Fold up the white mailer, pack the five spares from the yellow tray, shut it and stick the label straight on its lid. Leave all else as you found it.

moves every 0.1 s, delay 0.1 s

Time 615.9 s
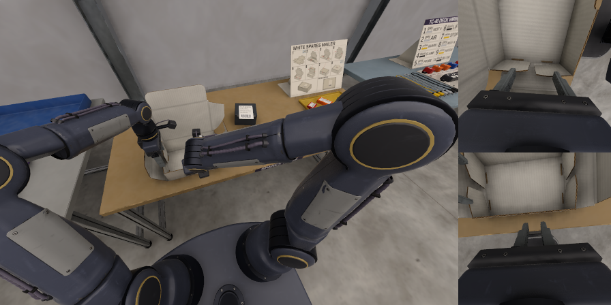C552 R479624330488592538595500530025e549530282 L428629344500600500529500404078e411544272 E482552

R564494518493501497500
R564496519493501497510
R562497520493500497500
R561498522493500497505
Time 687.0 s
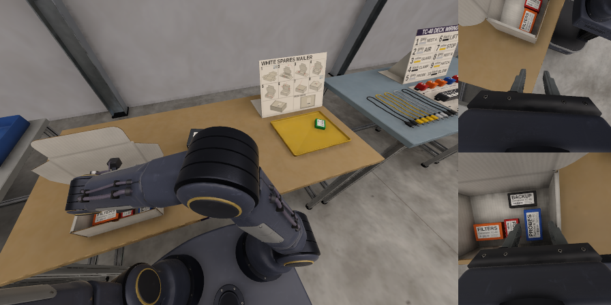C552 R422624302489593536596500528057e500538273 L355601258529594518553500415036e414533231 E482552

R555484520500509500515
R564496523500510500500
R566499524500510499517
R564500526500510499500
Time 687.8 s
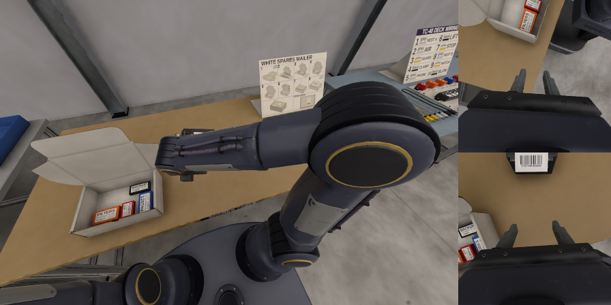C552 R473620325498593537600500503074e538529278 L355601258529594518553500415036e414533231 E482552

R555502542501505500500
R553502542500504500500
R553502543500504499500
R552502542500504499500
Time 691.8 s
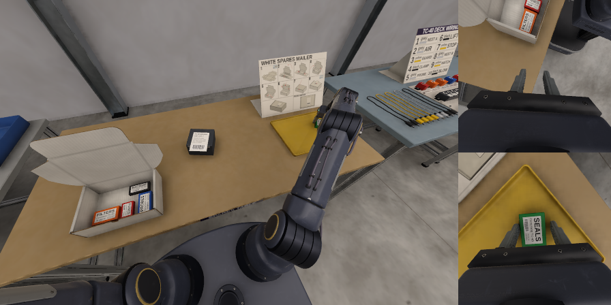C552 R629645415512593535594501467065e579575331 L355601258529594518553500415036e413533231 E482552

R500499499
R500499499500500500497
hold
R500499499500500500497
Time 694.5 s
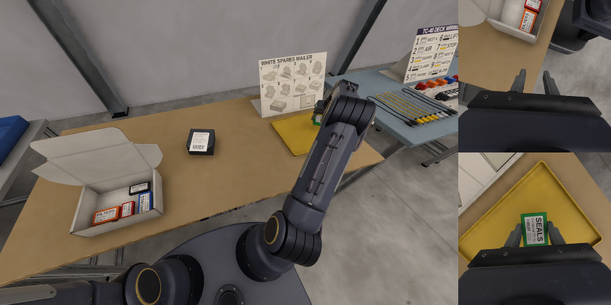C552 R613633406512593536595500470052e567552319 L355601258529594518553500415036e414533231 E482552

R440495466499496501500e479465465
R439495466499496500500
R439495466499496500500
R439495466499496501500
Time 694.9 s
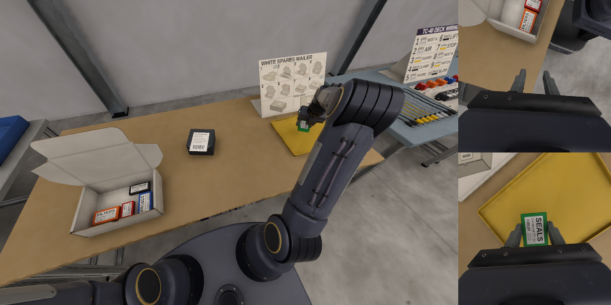C552 R587631393510592537597500476052e559539303 L355601258529594518553500415036e414533231 E482552

R441495467499496501500
R438495466499496500500
R440495467500496500500
R440494468500496500500
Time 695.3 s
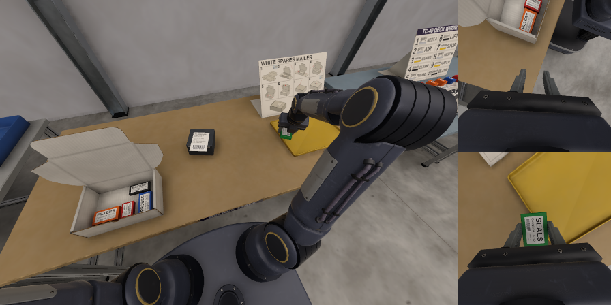C552 R561629379507593537598500481052e557533289 L355602258529594518553500415036e414533231 E482552

R439494467499496500500
R441494467499496500500
R441494467500496501500
R440494467500496501500
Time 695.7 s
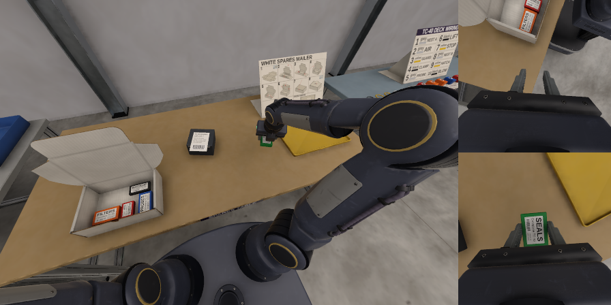C552 R535626365505593537599500488052e559531281 L355602258529594518553500415036e414533231 E482552

R440494468500496500500
R440495468499496500500
R441495467499496501500
R441495467500496501500
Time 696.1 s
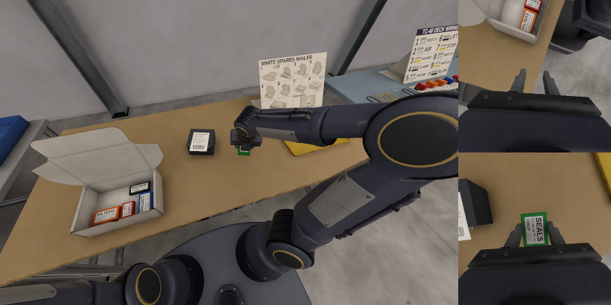C552 R509624351503593538600499494052e554530281 L355602258529594518553500415036e414533231 E482552

R440494467500496501500
R439494467499496500500e464497499
R440495468499496500500
R439495470500495501500
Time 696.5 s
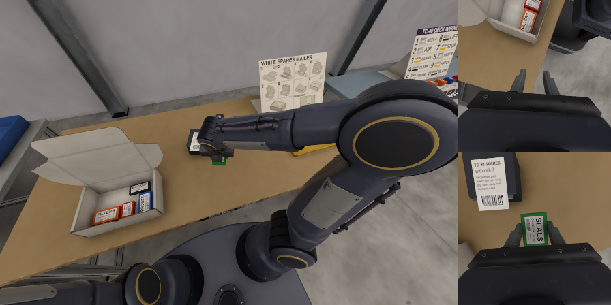C552 R483622337501593538600499499052e539529281 L355602258529594518553500415036e414533231 E482552

R439496472500495501500
R440497474500495500500
R439497477500495501500
R439498479500494501500
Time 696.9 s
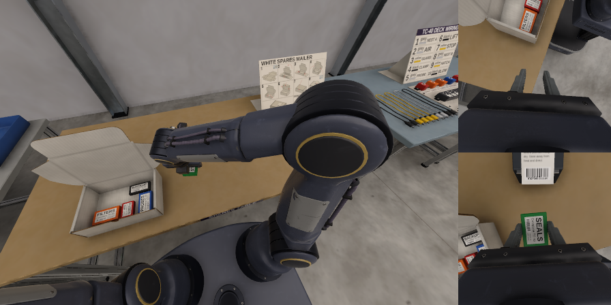C552 R456620326498593538600499507052e520531280 L355601258529594518553500415036e414533231 E482552

R440498482500494501500
R438499482500494501500
R440499483500494500500
R440499483500494500500
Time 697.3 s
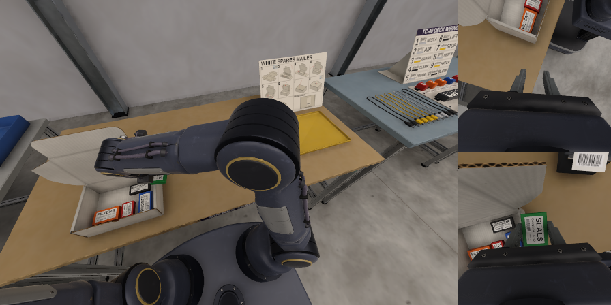C552 R429620318495593537599500515052e501538279 L355602258529594518553500415036e414533231 E482552

R439499484500494501500
R438499483500493501500
R439500484500493501500
R446507486500495501500
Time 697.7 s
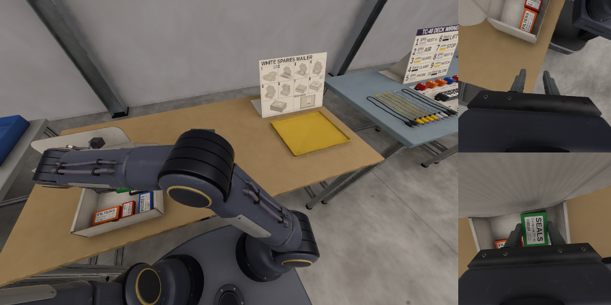C552 R402620310492593536597499524052e481553278 L355602258529594518553500415036e414533231 E482552

R459522489501496501500
R473536493501497501500
R488542497
R497542500
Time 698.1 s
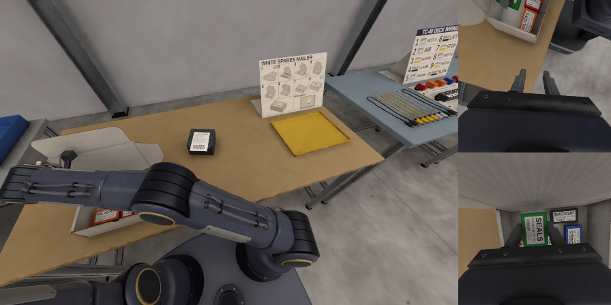C552 R387629306490593536596499529052e471566276 L356602258529594518553500415036e415533231 E482552

R501533500
R502521500500500501509
R502510499
hold
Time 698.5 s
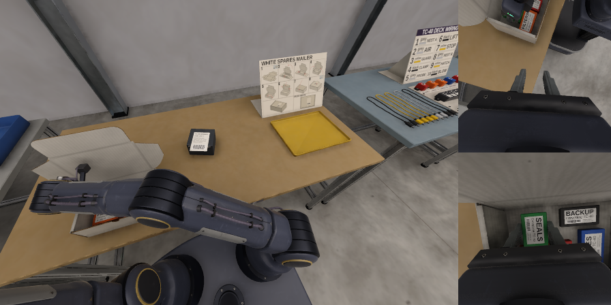C552 R386645306489593536596500529052e468570276 L356601258529594518553500415036e414533231 E482552

hold
R501498500
hold
hold
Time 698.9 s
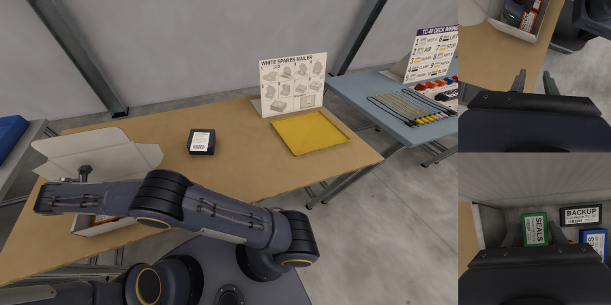C552 R386645306489593536596500529061e468570276 L356602258529594518553500415036e414533231 E482552

hold
hold
hold
R502499500
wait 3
R501476499
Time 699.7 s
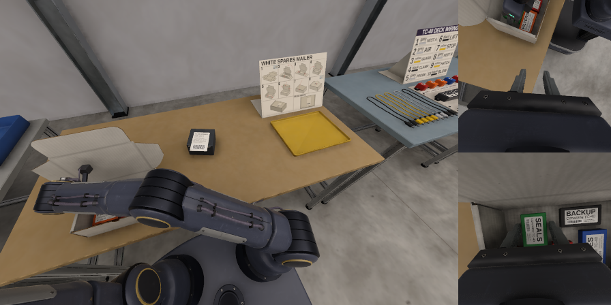C552 R386645307489593536596500529061e468570277 L356602258529594518553500415036e414533231 E482552

R502452499500499500497
R507442499500498500500
R515446499500496500500
R528461498500491500500
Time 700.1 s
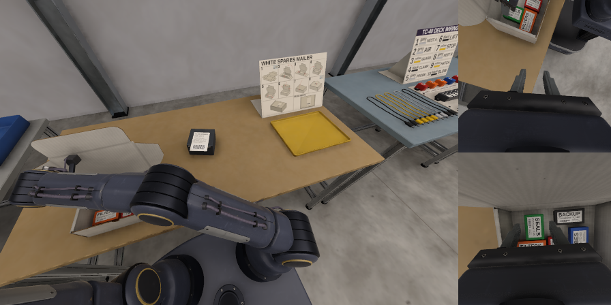C552 R388626307488593536595500531061e474561277 L356602258529594518553500415036e414533231 E482552

R541476498500486499497
R552484498500483499497
R560485497499480499500
R565486497499478499497
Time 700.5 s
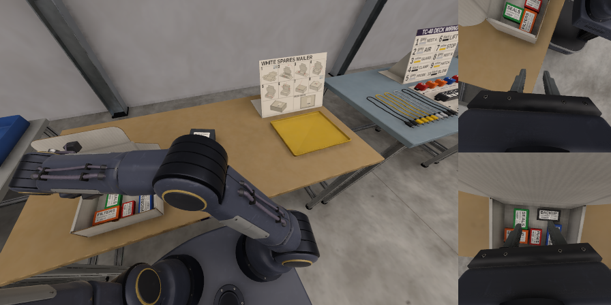C552 R406616306481593532586500551055e497541279 L356602258529594518553500415036e414533231 E482552

R566487497499478499500
R565487500500479499497
R567488506500480499500
R565490515499482498497
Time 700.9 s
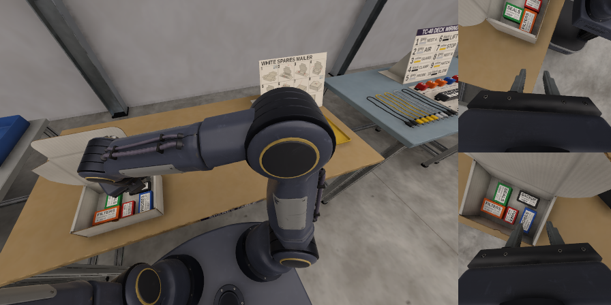C552 R434610306472593524565500576049e528530284 L355602258529594518553500415036e414533231 E482552

R561492524499484498500
R558494530500486499497
R557495535500487499500
R556495538499488499497
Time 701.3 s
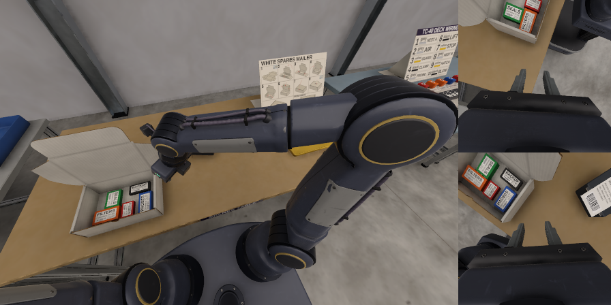C552 R459607316468593517545499589043e552530284 L355602258529594518553500415036e414533231 E482552

R556495538499488499500
R555496537500488499497
R555496538501487499500
R555495538500487499500
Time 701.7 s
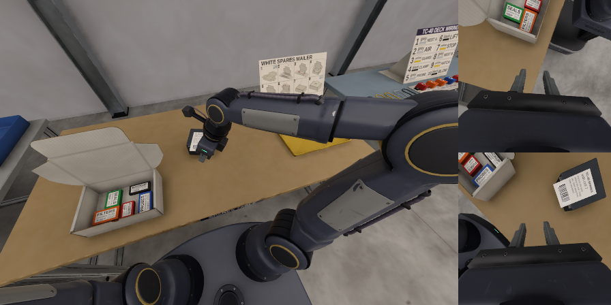C552 R483605333466593510529500596037e563532279 L355601258529594518553500415036e414533231 E482552

R556495538500488499500
R556495538500488499500
R555495537501487499500
R556495538501487499497
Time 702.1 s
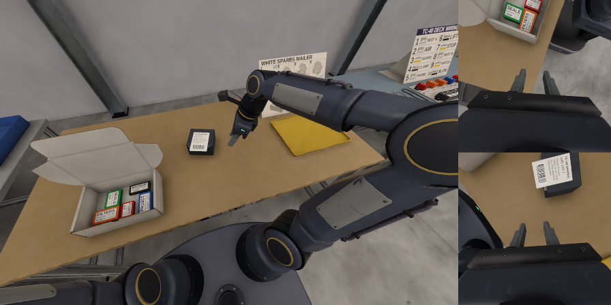C552 R506603349465594503511500599037e564533281 L355601258529594518553500415036e414533231 E482552

R556496538500488499500
R546497531500490500500
R523498515
hold
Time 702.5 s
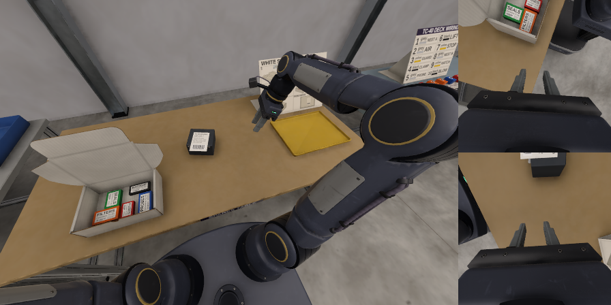C552 R527601363465594498495500600035e561534288 L355601258529594518553500415036e414533231 E482552

hold
hold
R500500499
hold
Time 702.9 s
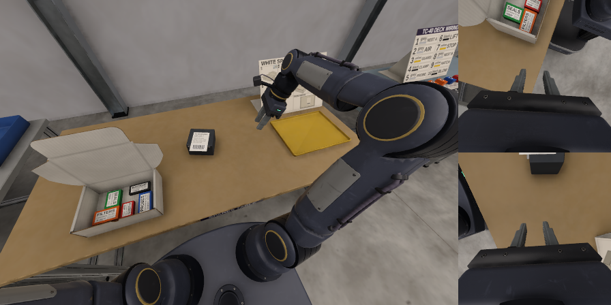C552 R527601363466594498495500600034e561534288 L355601258529594518553500415036e414533231 E482552

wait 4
R500500499
hold
hold
hold
R501497499 L501497499
R501492499e498492500 L501492499e500492500
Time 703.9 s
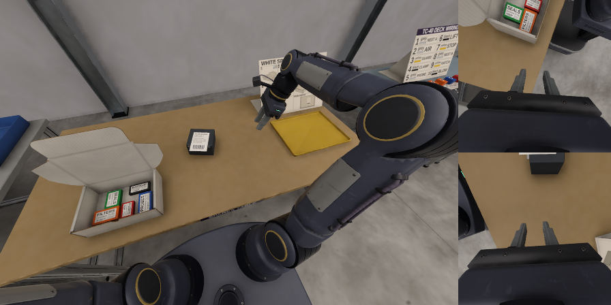C552 R527601363466594498495500600034e561534288 L355601258529594518553500415036e414533231 E482552

R500485499e498485501 L501485499e500485501
R500483499e499482501 L500484499e499482501
R501488499e500488501 L501488500e499488500
L501495499
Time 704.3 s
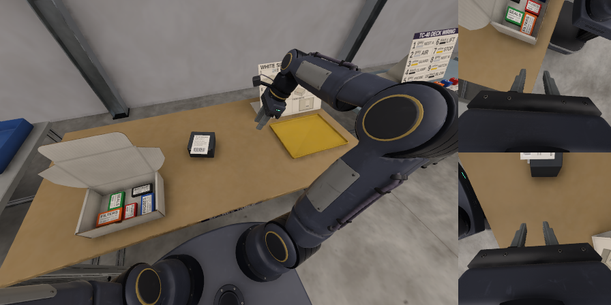C552 R527601363466594498495500600034e561533288 L355602258529594518553500415036e414533231 E482552

hold
hold
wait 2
B499502500
B497508500
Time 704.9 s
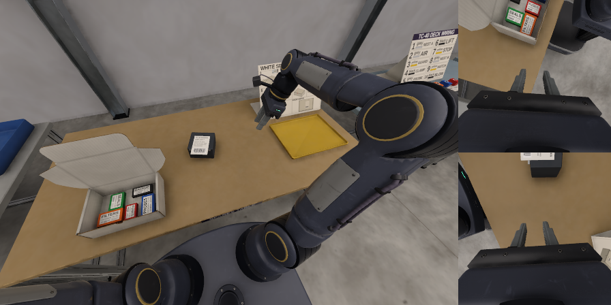C552 R527601363466594498495500600034e561533288 L355601258529594518553500415036e413533231 E482552

B493518499
B488528498
B483538498
B480545498
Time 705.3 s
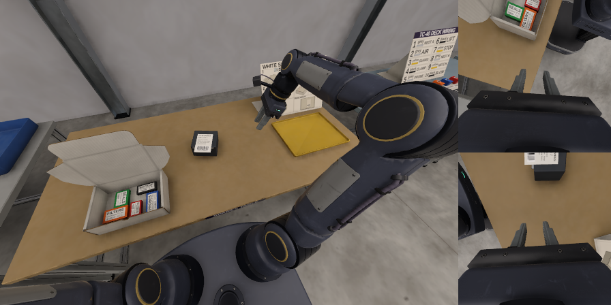C552 R527601363465594498495500600034e559533286 L355601258529594518553500415036e411533229 E482552

B478552498
B476558497
B474560497
B473562497
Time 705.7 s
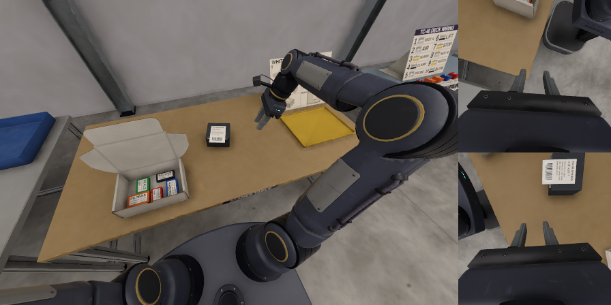C552 R527601363466594498495500600034e558533286 L355601258529594518553500415036e411533229 E482552

B474561498
B476558498
B478551498
B480546497
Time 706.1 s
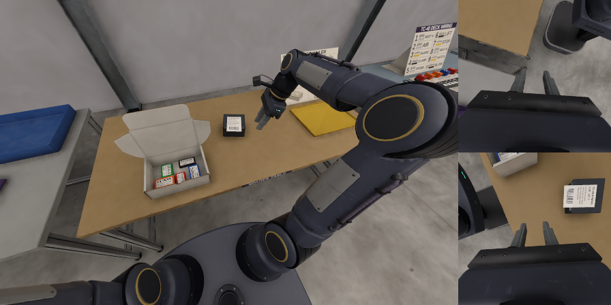C552 R527601363466594498495500600034e559533286 L355601258529594518553500415036e412533229 E482552

B484537498
B487529499
B492519499
B496509499
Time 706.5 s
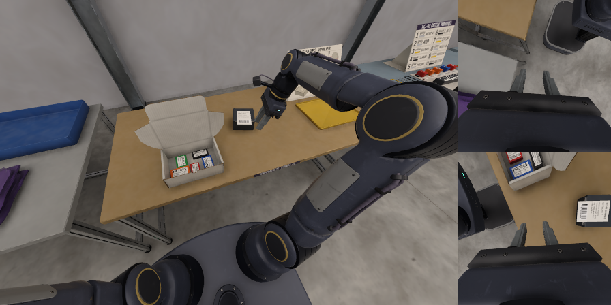C552 R527601363466594498495500600034e561533288 L355601258529594518553500415036e414533231 E482552

hold
hold
hold
hold
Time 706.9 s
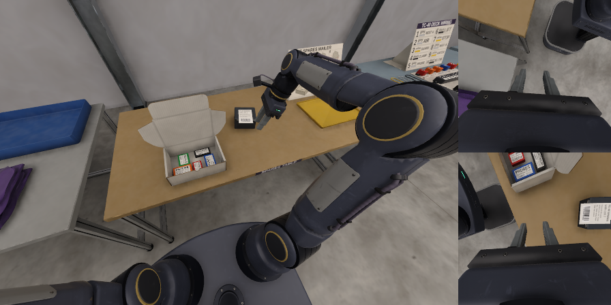C552 R527601363466594498495500600034e561533288 L355601258529594518553500415036e413533231 E482552

hold
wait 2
R500500500
R498500501500498499500
R494501504500496497500
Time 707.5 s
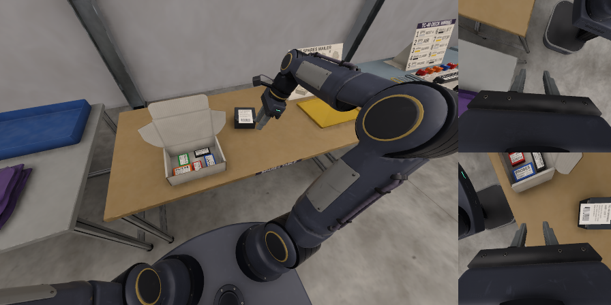C552 R527601364466594498495500600034e560534289 L355601258529594518553500415036e414533231 E482552

R490502507499495496500e497504515
R487503509499494495500e498506520
R485505512499493495500e497508524
R483506513499492496500e496511528
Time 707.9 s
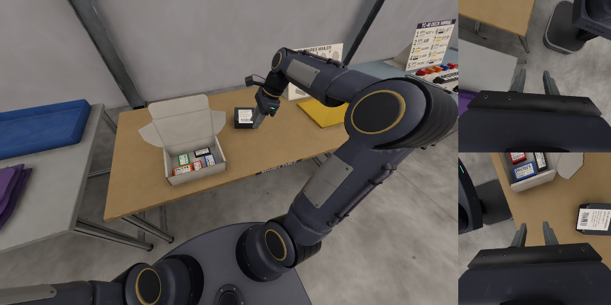C552 R522603367472596494486502599034e559536297 L355601258529594518553500415036e414533231 E482552

R482507515499491497500e498514530
R482506516499492498500e500516531
R483506516499493499500e502519532
R485506516499494501500e504521530
